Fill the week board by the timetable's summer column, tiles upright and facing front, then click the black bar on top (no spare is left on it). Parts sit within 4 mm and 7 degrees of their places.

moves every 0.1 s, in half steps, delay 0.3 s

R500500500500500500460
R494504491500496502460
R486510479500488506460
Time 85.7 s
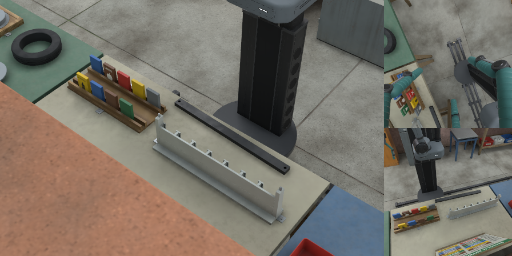C547 R464773730493599511531491595128e517689689

R476518463497478513460
R469524450497470519500
R464528441497460521500
R458530432499448521500
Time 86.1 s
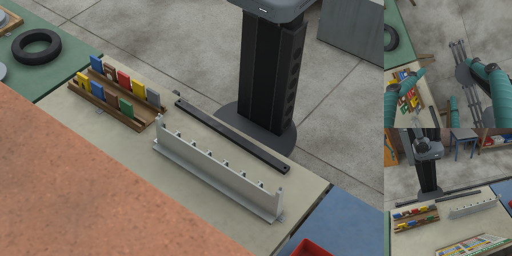C547 R462775727489599510525493597110e517689688

R454534425504438515500
R450536420510430508500
R450538418514422505500
R450538420517418502500
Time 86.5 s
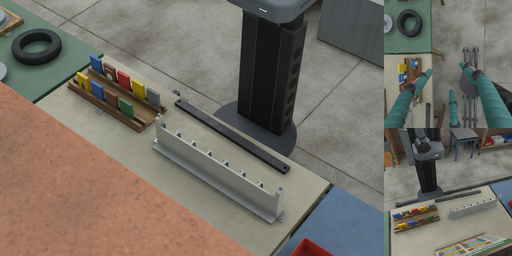C547 R453781714473596503492495600082e521688684

R453538421519418503500
R453536423518418506500
R455538423518416506500
R456538427520418505500
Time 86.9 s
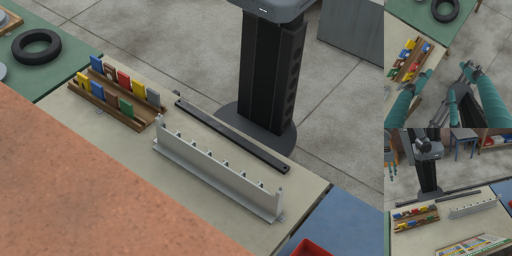C547 R443790697471596498440484578082e515689684

R454542425520418507500
R453546423521416509500
R454550425518418508500
R456554427518422506500
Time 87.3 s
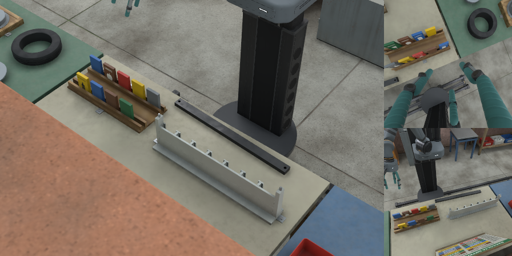C547 R434798680470595494407473526082e504692682

R458556432518426499500
R466558441519436487500
R473562451519444477500
R478564462517452471500
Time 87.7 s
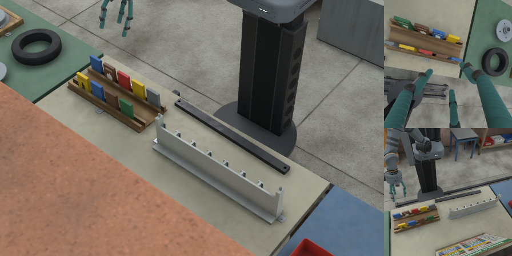C547 R424809665471595491411470466082e491698677

R483564473514462474500
R490562484510472481500
R498548492505482488500
R501530498
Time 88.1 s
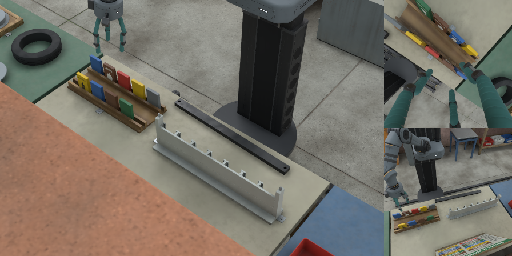C547 R419823655493600497429493430082e473712670

R500516500
hold
hold
R500502498498500500460
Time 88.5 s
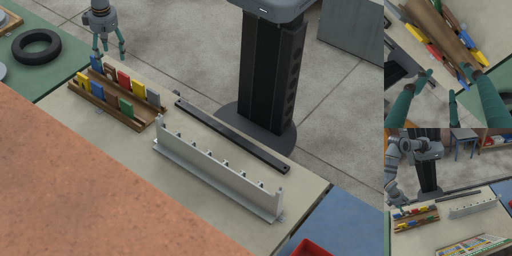C547 R418832653501600501437501423082e464724666

R500514498498500500460
R500526498500500500460
R500540498500500500460
R500546498500500502460
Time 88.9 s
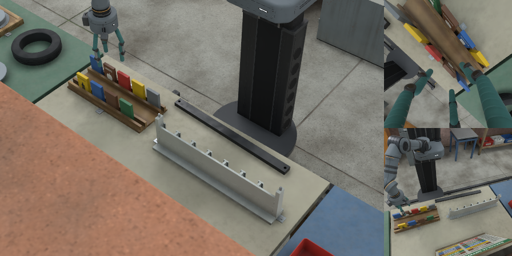C547 R418833653500600500437500423079e464724666

R500542500500500502460
R502530500498500500462
R500518500
R498508500
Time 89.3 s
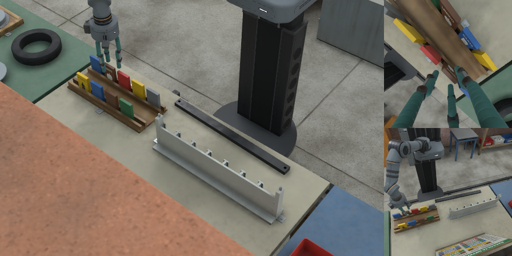C547 R418842653500600500437500423046e461729666

hold
hold
R500494500
R500486500
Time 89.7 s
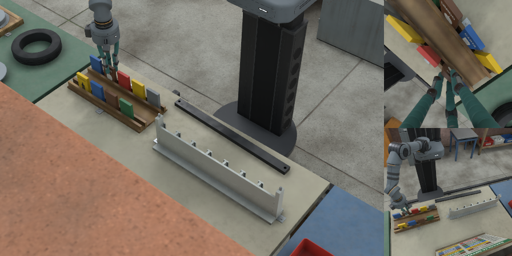C547 R418845653500600499437499423020e460732665

R500468500
R502450500500498502500
R501436496497484513500
R502430491493472522500
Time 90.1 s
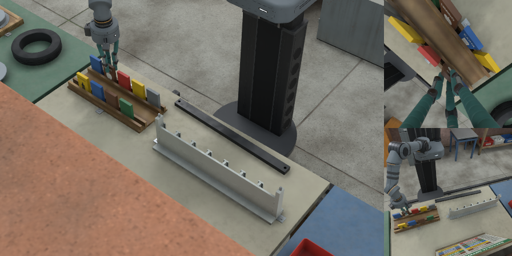C547 R418843653500600499436499423019e460731665

R505432486491464531504
R510440481492462533500
R513442472498454532500
R519442462505444526500
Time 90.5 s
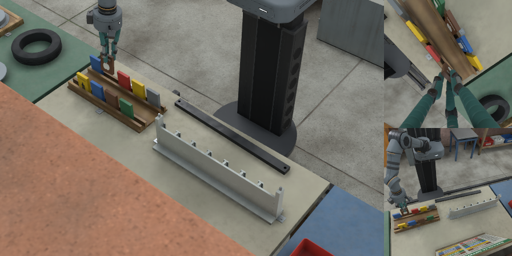C547 R418829651487599495449489415019e468718667

R530444447510432516500
R537450437517426510500
R542460429519422510500
R547470424519422510500
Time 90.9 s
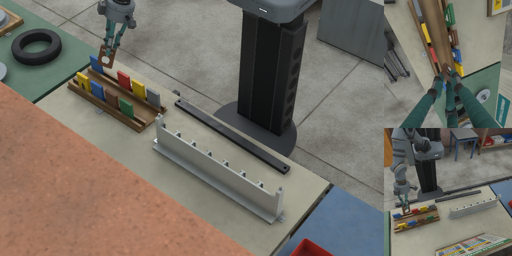C547 R422816644469594486488481403019e481705668

R549478419519422510500
R551482417517424510500
R549488417513432509500
R547492424510444508500
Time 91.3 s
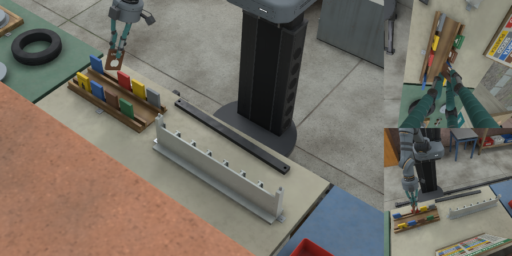C547 R432808629472594482545497411019e490700664

R538498439505460505500
R526500456503476503500
R513500478500488500500
R504498493
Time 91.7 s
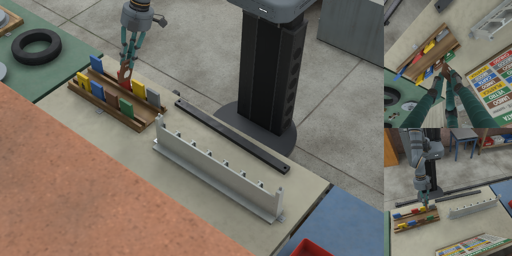C547 R443806612474594479581509442019e496699658

hold
hold
hold
B500505500
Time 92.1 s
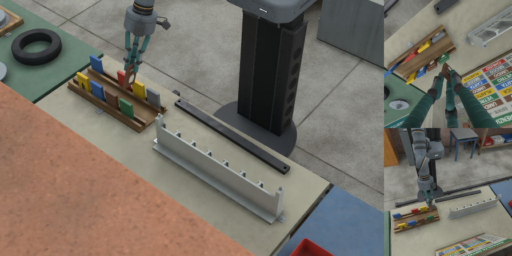C547 R445806608476594477585509449019e497699655

B500513500
B500524500
R505500495500500502500 B499533501
B499541501
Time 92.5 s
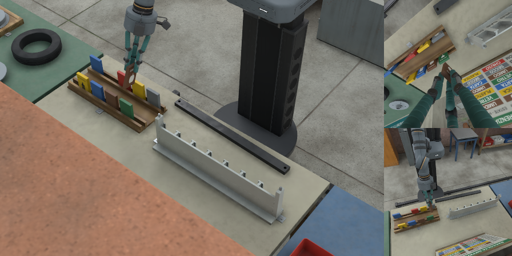C547 R446806607476594477585509449019e498699655

B500549500
R500500500 B500555500
B499560501
B499564501
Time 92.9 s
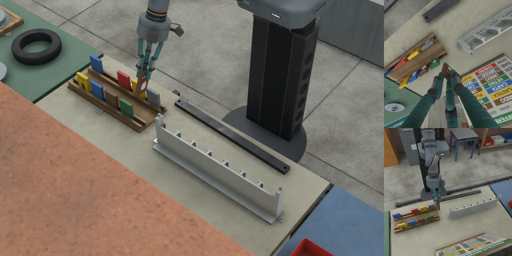C547 R458806597476594477585509449019e508699646

B500567501
B500568501
B499569501
B499567500
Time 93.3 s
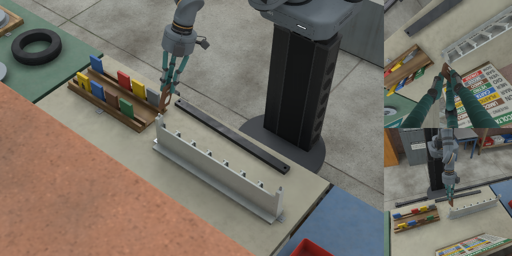C547 R479806580475594477585510449019e528699630

B500565500
B500560501
B500555501
B500550501
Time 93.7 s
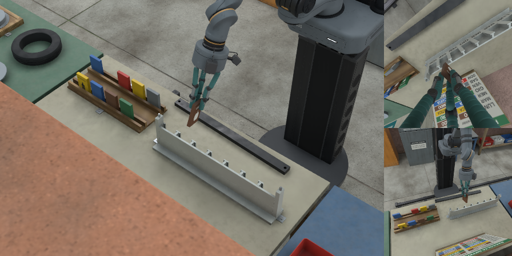C547 R502806560475594477585510449019e551699610

B499541500
B500532500
B501524500
B500515500
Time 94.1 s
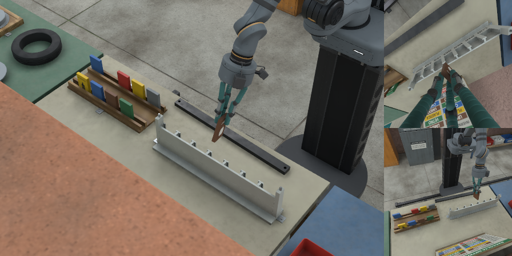C547 R520806545475594477586510449019e570699595

hold
hold
hold
hold
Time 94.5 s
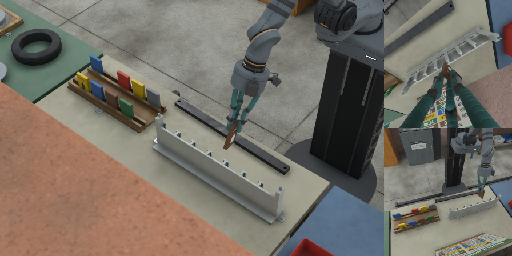C547 R527806539475594477586510449019e579699587

hold
hold
hold
hold
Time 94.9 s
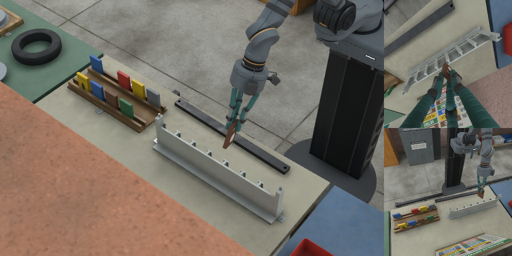C547 R526806539476594477586509449019e578699588

R509498485500492502500
R519496470503482503500
R529494453506466509500
R535496442511450510500
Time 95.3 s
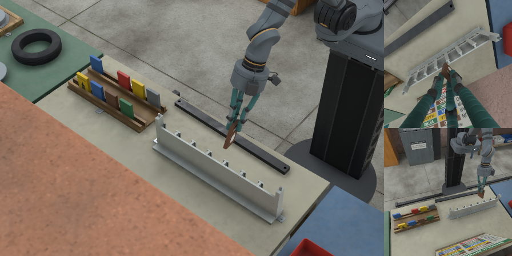C547 R527806539476594477586510450019e579699587

R538498439515440509500
R538500439518434506500
R536502441521432503500
R534506446523434500500
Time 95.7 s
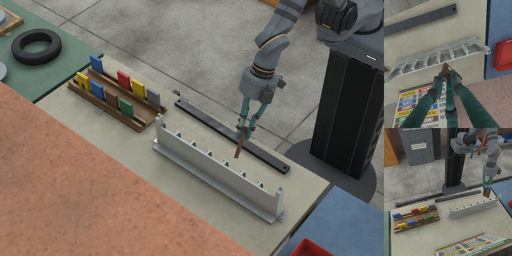C547 R534805528477594476596517478019e581700583

R531510451522438496500
R529516453523438494500
R531526453523438492500
R529538453522442490500
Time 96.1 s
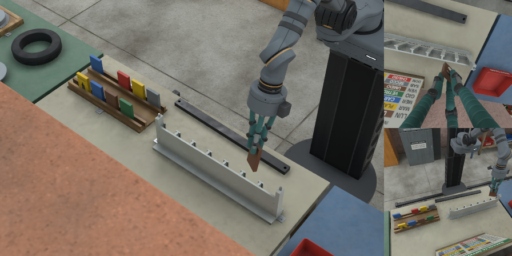C547 R542805516487598483594518530019e581706574

R522546465516454492500
R512548482511468495500
R503536495505482497500
R500522498
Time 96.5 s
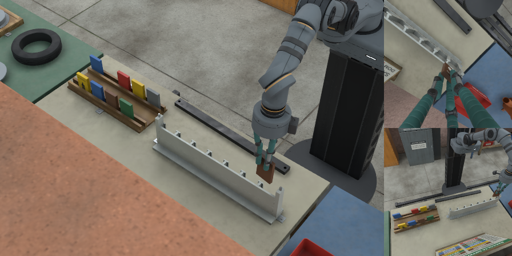C547 R549812506498600497572503569019e578720560

R500510498
hold
hold
hold
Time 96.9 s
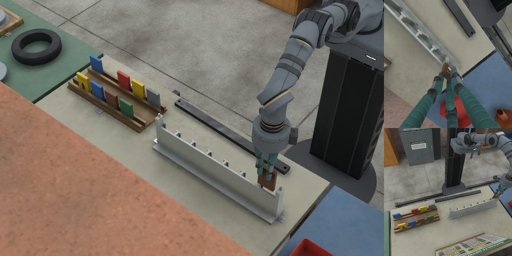C547 R549819505501600500564499577019e577730554

R506502499
R511504495498500500500
R511506495
R503506497
R500508500
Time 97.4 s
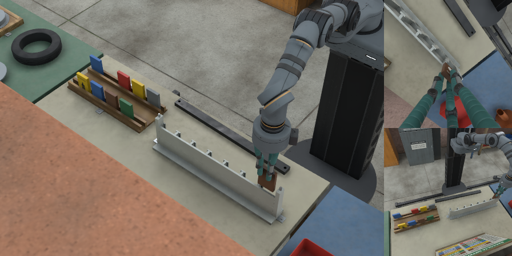C547 R550819505501600500564499577019e577730554

R498510500
R500516500
R500524500
R500532500
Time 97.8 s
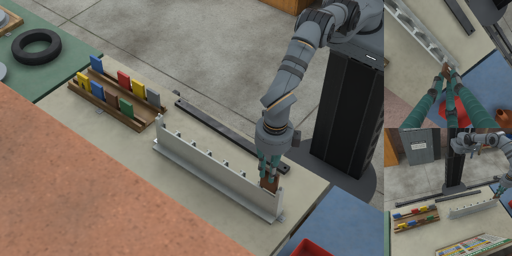C547 R551821504500600499564500577019e578729554

R500536500
R500536500
R500534500
R500526500
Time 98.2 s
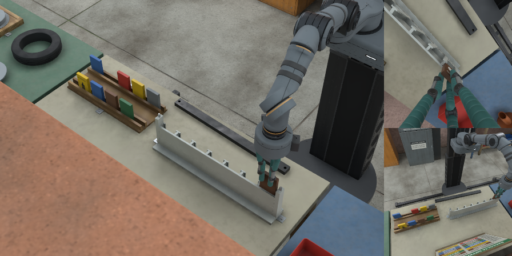C547 R551826504500600500564500577019e577732553

R500516500
R500508500
hold
R500500500
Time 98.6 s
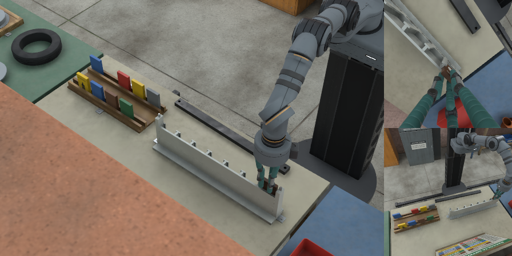C547 R551833504500600500564500577019e577735552

hold
R500500500500500500540
R500500500500500500540
R498500499500500500540
R498498499500500500540
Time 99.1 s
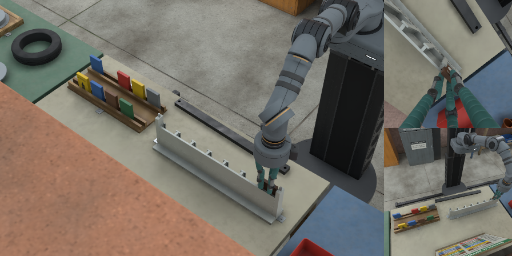C547 R551834504500600499564500577019e576736551

R500496498500500500536
R500484498
R498468500
R495450503496500501500
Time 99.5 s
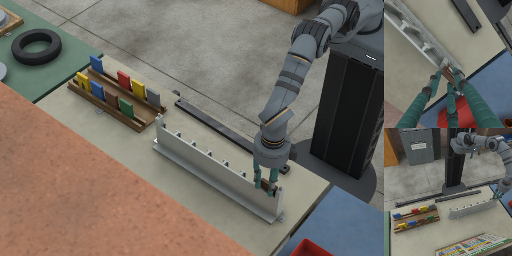C547 R551834504500600499564500577040e576736551

R486440512493500504500
R468448527486500510500
R451462542481500515500
R443476550480500518500
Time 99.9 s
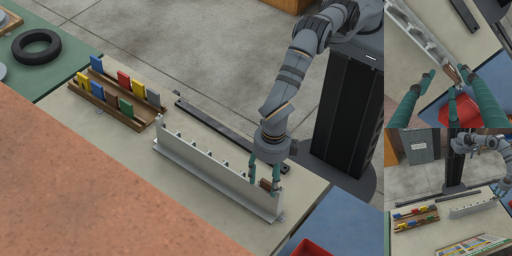C547 R550828504500600498564501577068e577732553

R441484550478500518500
R445490549480500518500
R445492549484500519500
R454496539493500512500
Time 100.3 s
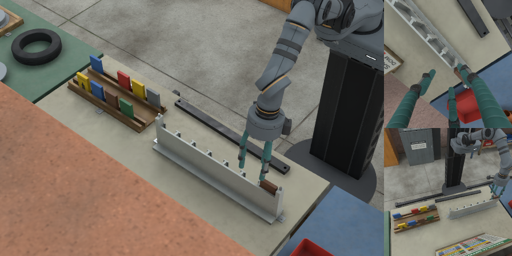C547 R540819512489598485563518575068e575717566

R466500529
R481502515500500502500
hold
hold
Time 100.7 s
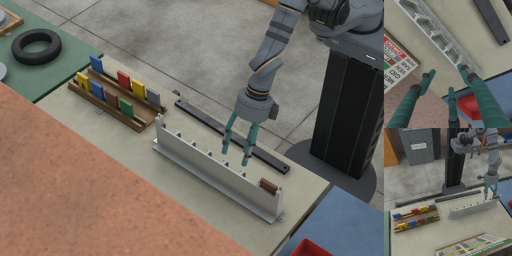C547 R529817522477594474560534572068e572710577

hold
B500497500
B500490500
B500480500
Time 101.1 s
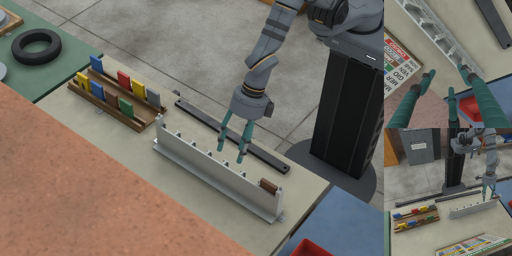C547 R526817524477594474560535572068e571710579

B500470500
B500461500
B500452500
B500445500
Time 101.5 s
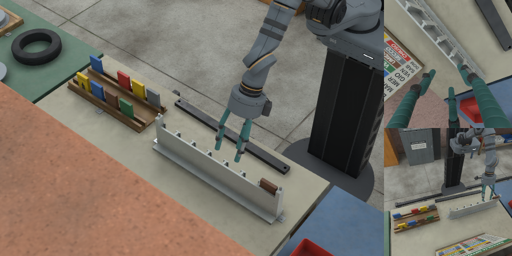C547 R524817526476594474559535572068e568710581

B500439500
B500435500
B500433500
B500433500
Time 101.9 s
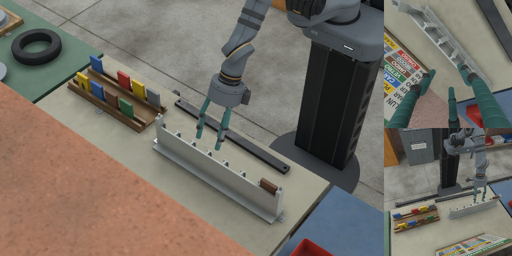C547 R508817539476594474559535572068e553710594

B501434500
B501436500
B500440500
R500498500 B500446500
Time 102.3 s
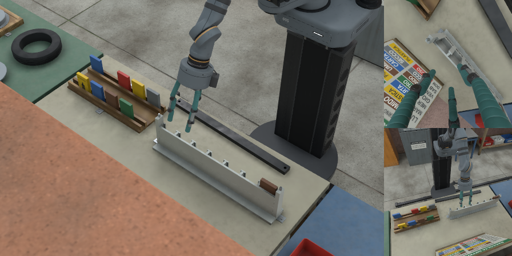C547 R486817558477594474560535572068e530710613

B500452500
B500461500
B500471500
B500481500
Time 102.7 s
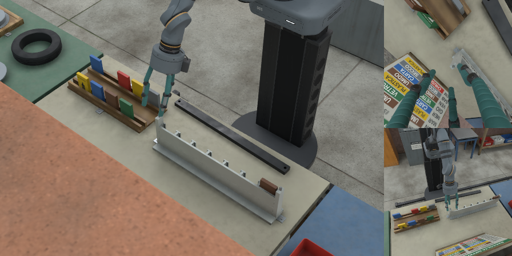C547 R465817575477594474560535572068e510710629

B500491500
hold
hold
R490502509 B500500500
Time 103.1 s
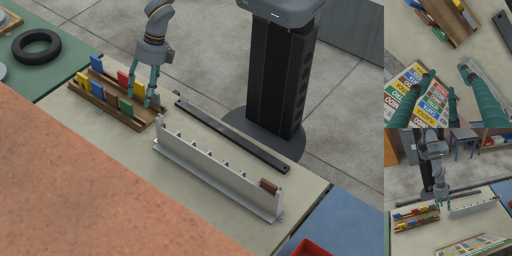C547 R455817584477594474560535572068e499710638

R475504523502500501500
R458510538510502498500
R450516546514502490500
R448524546519502485500
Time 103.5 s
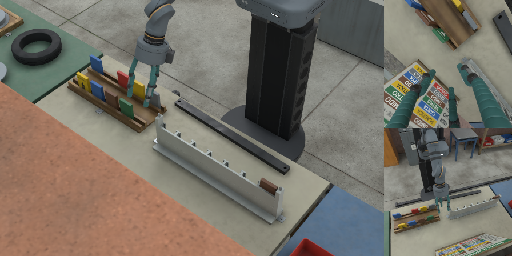C547 R454817584477594474559535573068e499710639

R446534549522502480500
R452548545521500478500
R462560537519500479500
R479562522514502484500
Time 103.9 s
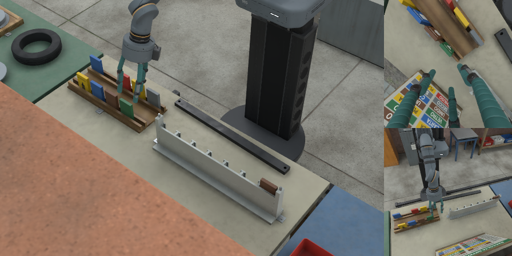C547 R444821593482597484562524575068e490716640

R490554511510502489500
R497536503
R498522500
hold
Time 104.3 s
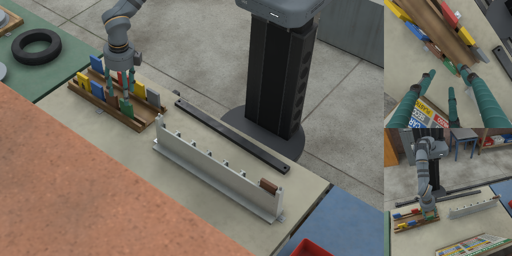C547 R436833601498600498564503576068e478734637

hold
hold
hold
R502512501500498500460
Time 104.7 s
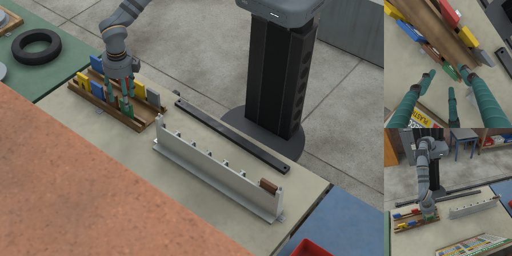C547 R436838602500600500565500576068e477740636

R505526503500498500460
R505530503500500500460
R502526501500500500460
R500516502500500500460
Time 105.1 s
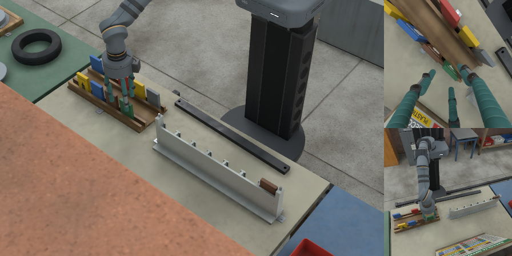C547 R436839602500600500564500577068e477740636

R500506500500500500464
R500502500
R500500500
R500494500
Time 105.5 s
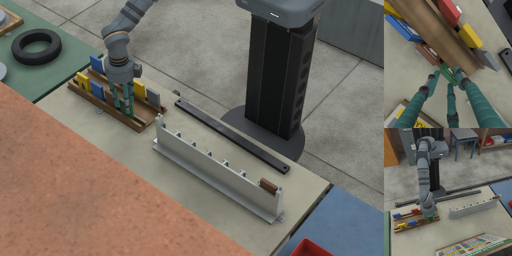C547 R436844602500600500564500577040e476743636

R500486500
R500470500
R500452500500500502492
R500434498494500508500
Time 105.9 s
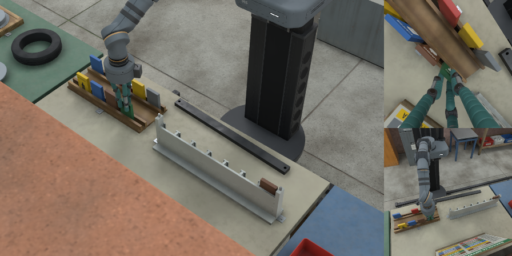C547 R436844602500600500564500577020e476743636

R502424493487500516500
R508422490483500521504
R514426484481500523500
R524430473481500521500
